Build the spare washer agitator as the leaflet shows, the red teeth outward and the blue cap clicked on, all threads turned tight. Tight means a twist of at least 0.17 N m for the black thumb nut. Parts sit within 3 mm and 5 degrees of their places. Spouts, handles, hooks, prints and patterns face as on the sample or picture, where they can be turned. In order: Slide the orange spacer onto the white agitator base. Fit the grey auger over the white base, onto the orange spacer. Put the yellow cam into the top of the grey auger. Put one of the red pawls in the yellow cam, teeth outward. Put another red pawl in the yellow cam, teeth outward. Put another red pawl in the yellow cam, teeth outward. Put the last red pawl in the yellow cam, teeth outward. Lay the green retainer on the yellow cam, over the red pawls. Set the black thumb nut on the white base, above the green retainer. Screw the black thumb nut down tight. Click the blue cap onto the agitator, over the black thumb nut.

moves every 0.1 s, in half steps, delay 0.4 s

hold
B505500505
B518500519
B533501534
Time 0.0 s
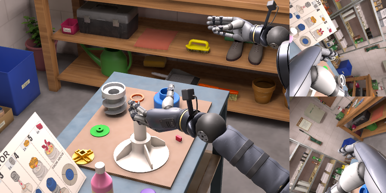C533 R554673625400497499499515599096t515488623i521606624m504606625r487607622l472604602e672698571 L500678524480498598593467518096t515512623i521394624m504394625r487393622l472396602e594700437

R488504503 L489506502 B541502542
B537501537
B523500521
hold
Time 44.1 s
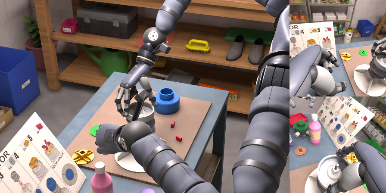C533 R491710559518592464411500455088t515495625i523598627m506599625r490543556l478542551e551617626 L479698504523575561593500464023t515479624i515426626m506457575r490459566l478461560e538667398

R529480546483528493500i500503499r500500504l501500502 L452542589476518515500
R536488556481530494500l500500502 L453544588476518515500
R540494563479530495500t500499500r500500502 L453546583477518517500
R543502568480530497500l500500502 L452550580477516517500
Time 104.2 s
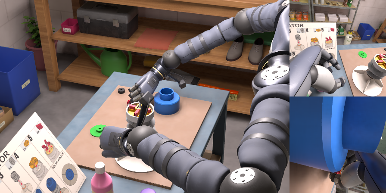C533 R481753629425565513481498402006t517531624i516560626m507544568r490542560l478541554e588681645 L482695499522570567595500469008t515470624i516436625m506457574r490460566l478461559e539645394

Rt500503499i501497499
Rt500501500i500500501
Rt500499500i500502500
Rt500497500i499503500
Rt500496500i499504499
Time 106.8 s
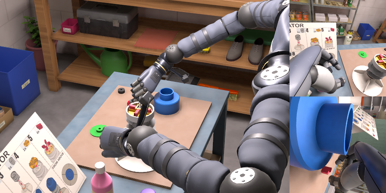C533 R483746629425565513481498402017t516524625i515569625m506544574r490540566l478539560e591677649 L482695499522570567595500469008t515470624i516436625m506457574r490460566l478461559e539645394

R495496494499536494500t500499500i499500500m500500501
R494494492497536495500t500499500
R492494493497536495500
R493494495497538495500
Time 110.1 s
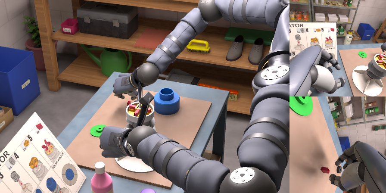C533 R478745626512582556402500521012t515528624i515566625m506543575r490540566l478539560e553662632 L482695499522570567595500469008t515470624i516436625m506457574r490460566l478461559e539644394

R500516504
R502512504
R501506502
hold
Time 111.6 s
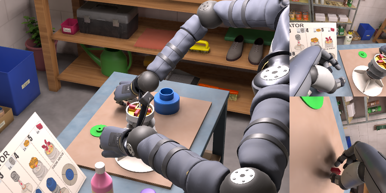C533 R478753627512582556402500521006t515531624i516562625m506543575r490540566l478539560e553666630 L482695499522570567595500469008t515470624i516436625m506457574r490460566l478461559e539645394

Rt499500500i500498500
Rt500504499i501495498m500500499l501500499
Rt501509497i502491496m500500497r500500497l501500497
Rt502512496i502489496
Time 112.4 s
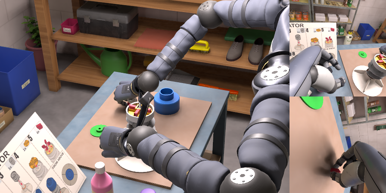C533 R478753627512582556402500521000t515535624i517555625m506544574r490540565l479539559e553666630 L482695499522570567595500469008t515470624i516436625m506457574r490460566l478461559e539645394

R500492500m500500497r500501497l500500498
R500482500496502502500
R503474496490502503500m500500497r500501497l500501498
R505466493480502504500
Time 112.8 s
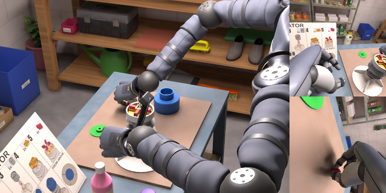C533 R478753627512582556402500521000t515536624i516555625m506544569r490540561l479539555e553666630 L482695499522570567595500469008t515470624i516436625m506457574r490460566l478461559e539645394

R507460487473502505500m500500497r500501498
R507452478468504508500e533468537
R510448468464504510500m500501498r499501499l500501499e532466535
R513442459464506510500
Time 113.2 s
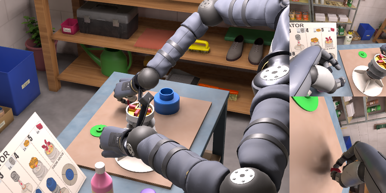C533 R478749627512585552403500522000t515536624i516555625m506544566r490541558l479540552e555663634 L482695499522570568595500469008t515470624i516436625m506457574r490460566l478461559e539645394

R517440450463506508500
R518438443463504508500
R520438440464504510500
R520436435463504511500
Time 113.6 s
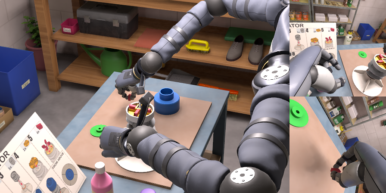C533 R480739620507595530403499525000t515536624i516555625m507545563r490542556l479541551e562657641 L482695499522570568595500469008t515470624i516436625m506457574r490460566l478461559e539645394

R520438431463504511500e527488517
R519440429464504510500e520490512
R521444428465504511500e519496510
R522448430464504512500e522500511
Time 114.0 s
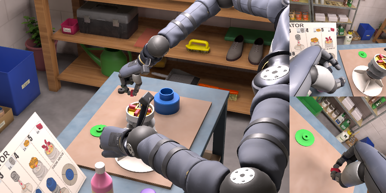C533 R483728609502600507404500528000t515536624i516555625m507545563r490542556l478541551e568654645 L482695499522570568595500469008t515470624i516436625m506457574r490460566l478461559e539645394

R520452431463504511500
R520458435464504510500
R518464439465504511500
R516472444464504514500
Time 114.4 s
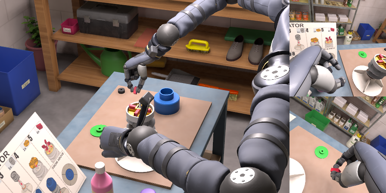C533 R488713591492597477405499532000t515536624i516555625m507545563r490542556l478541551e574652649 L482695499522570568595500469008t515470624i516436625m506457574r490460566l478461559e539645394

R514480450464504514500
R514490459464504514500
R511498465464504514500
R509506475466504513500
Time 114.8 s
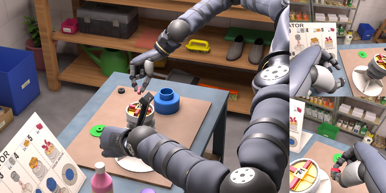C533 R491704576483587453406500535000t515536624i516555625m507545563r490542556l478541551e578656650 L482695499522570567595500469008t515470624i516436625m506457574r490460566l478461559e539645394

R508510485470504511500
R504512491478502509500
R503510496488502507500e515518499
R502506499495500503500e507506501
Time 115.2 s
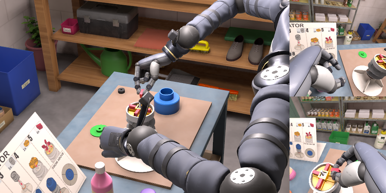C533 R493701567474572436407500537000t515536624i516555625m507545563r490542556l478541551e582663650 L482695499522570567595500469008t515470624i516436625m506457574r490460566l478461559e539645394

R500502500498500501500e503502501
hold
hold
R500500500497502499500
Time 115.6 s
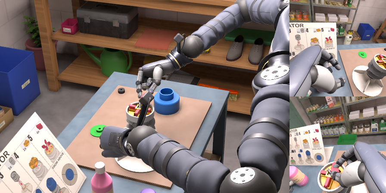C533 R494703565468559425408500539000t515536624i516555625m507545563r490542556l478541551e587671650 L482695499522570567595500469008t515470624i516436625m506457574r490460566l478461559e539644394

R500502500497504499500
R500506500497506499500
R500510500498506501500
R500512500497506499500
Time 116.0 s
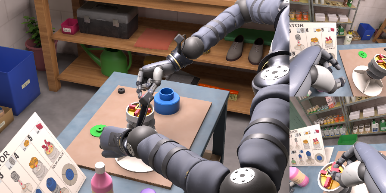C533 R494703565468558425408500539000t515536624i516555625m507545563r490542556l478541551e587672650 L482695499522570567595500469008t515470624i516436625m506457574r490460566l478461559e539645394

R500512500
R500508500500502500500
R500506500
hold
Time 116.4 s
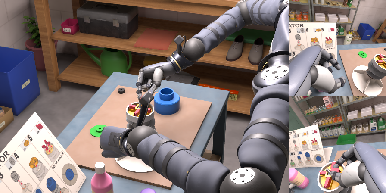C533 R494705565465556425410501543000t515536624i516555625m507545563r490542556l478541551e588675649 L482695499522570567595500469008t515470624i516436625m506457574r490460566l478461559e539645394

hold
R500500500
hold
hold
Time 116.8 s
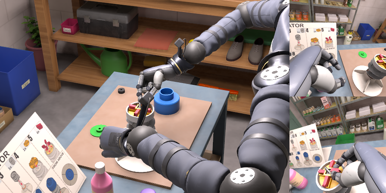C533 R494707565464556425410501544000t515536624i516555625m507545563r490542556l478541551e588676648 L482695499522570567595500469008t515470624i516436625m506457574r490460566l478461559e539645394

R500500500502502499500
R500502500
R499502498504500498500
R500506500504500498500
R500508500t503511496i502490496r500501500l500501500
R502510499
R502508499
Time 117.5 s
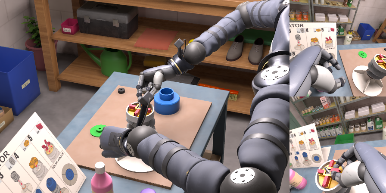C533 R494707565464557426411501545000t515536624i516555625m507545563r490542556l478541551e588676648 L482695499522570567595500469008t515470624i516436625m506457574r490460566l478461559e539645394

R500508500
hold
R500504500
hold
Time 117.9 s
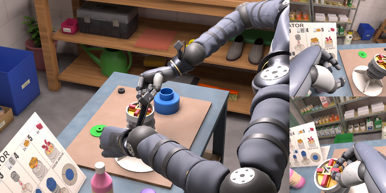C533 R494708565464558427411502545000t516536624i517555625m507545563r490543556l478542551e587676648 L482695499522570567595500469008t515470624i516436625m506457574r490460566l478461559e539645394

hold
hold
Rt501505499i501494499
Rt499500500i500499500
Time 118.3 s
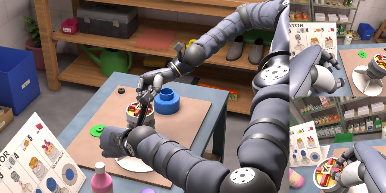C533 R494710565464558427411501545000t517536624i517555625m507545563r490543556l478542551e588677647 L482695499522570567595500469008t515470624i516436625m506457574r490460566l478461559e539645394

Rt500498500i500501500
Rt500497500i499503499
Rt501497500i500504500
Ri500504500
Rt500499500i500504500m500500502r500498502l500499501
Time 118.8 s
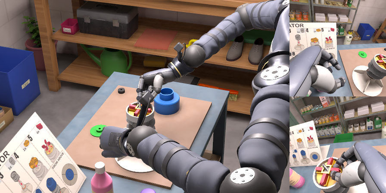C533 R494710565464558427411501545000t516535624i517556626m507545563r490543556l478542551e588677648 L482695499522570567595500469008t515470624i516436625m506457574r490460566l478461559e539645394

Rt499499500i499503500m500500504r500499504l501498505
Rm500499504l500499503
Rt499499500m500499507r500499506l501499505
R500496500i499501500m500500504l501499504
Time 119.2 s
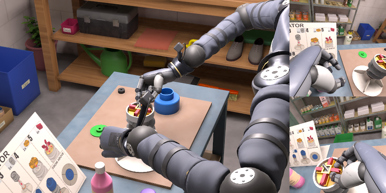C533 R494710564464558427411501545005t517532624i516560626m507545563r490543556l478542551e588677647 L482695499522570567595500469008t515470624i516436625m506457574r490460566l478461559e539645394

R500492500m500501504r500499505
R497484504m500500502r500500502l500500502
R495474507502500499500m500500502r500500502
R485472519504500498500m500500502l500500501
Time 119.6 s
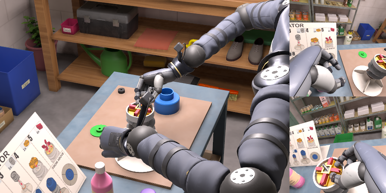C533 R494710564464558427411502545007t516531624i516563626m507544570r490541562l478540556e588677648 L482695499522570567595500469008t515470624i516436625m506457574r490460566l478461559e539645394

R472476533507502496500e485460510
R457494547509504495500m499500502e481462508
R444516557511504494500e476472501
R438538558512504493500e472488494
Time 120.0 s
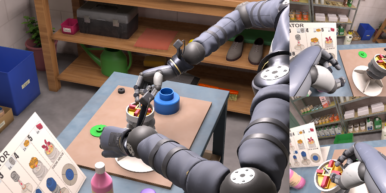C533 R493707565464559427411502545008t516531624i515564626m507544572r490540565l478539559e587675648 L482695499522570567595500469008t515470624i516436625m506457574r490460566l478461559e539645394

R437550556513506495500e468498487
R440562550512508493500
R443568546512508493500
R444574540512508493500
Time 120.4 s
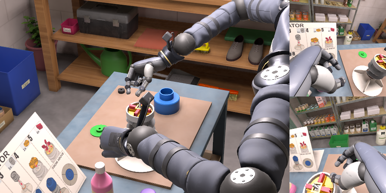C533 R483707576465565433412502547008t516531624i515564626m506544574r490540566l478539560e581668649 L482695499522570567595500469008t515470624i516436625m506457574r490460566l478461559e539645394

R446576535512508493500
R450576529511508494500e456524464
R455574521511508494500e457524461
R462566513509508495500e462526461
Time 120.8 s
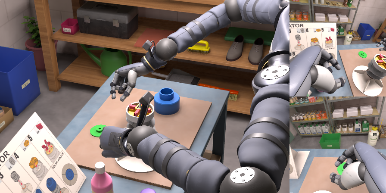C533 R470720587465572441414501552008t516531624i515564626m506544574r490540566l478539560e574670644 L482695499522570567595500469008t515470624i516436625m506457574r490460566l478461559e539644394

R470554507507506496500
R480540504506504499500
R488526502504504500500
R493514499502502499500
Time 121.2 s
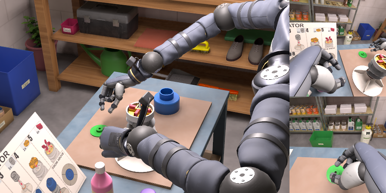C533 R461735592466578447417501556008t516531624i515564626m506544574r490540566l478539560e567674639 L482695499522571567595500469008t515470624i516436625m506457574r490460566l478461559e539644394

hold
hold
hold
hold
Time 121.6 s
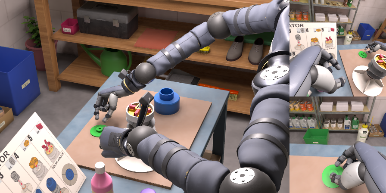C533 R456744593466580451419500558008t516531624i515564626m506544574r490540566l478539560e562678633 L482695499522570567595500469008t515470624i516436625m506457574r490460566l478461559e539645394

R500506500t499491501i500508500
R499514498
R498524496
R497528495t500497500
R497528495
